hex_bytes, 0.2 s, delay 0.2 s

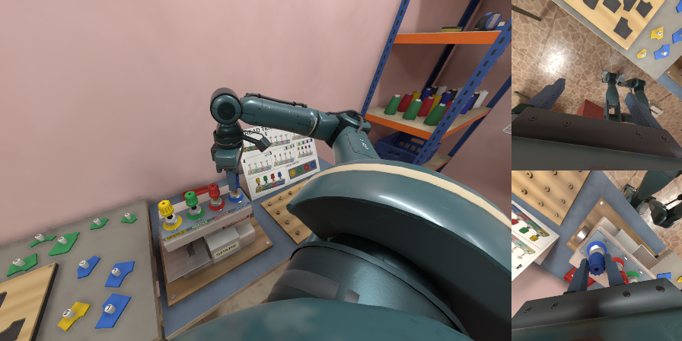R -61 315 363, 1 100 0, -9 0 -100, 29. L -436 226 -158, 0 100 0, 63 0 78, 110. Base. Head -51 37. Camera 1338, 0 60 80, 100 0 0

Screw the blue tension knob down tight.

800800800806802D07FFF800800800800800800000800800800800800
